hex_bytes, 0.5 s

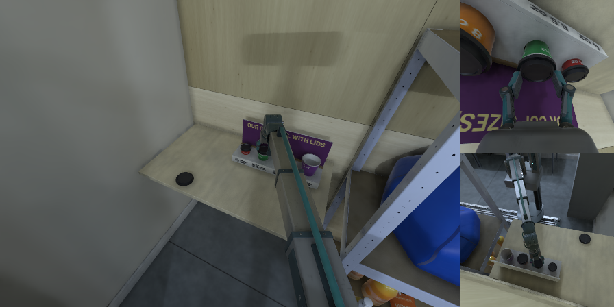R 182 673 838, -1 92 39, -100 0 -2, 58. Camera 783, 0 65 76, 100 0 0

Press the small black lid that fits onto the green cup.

84080188380080080082B
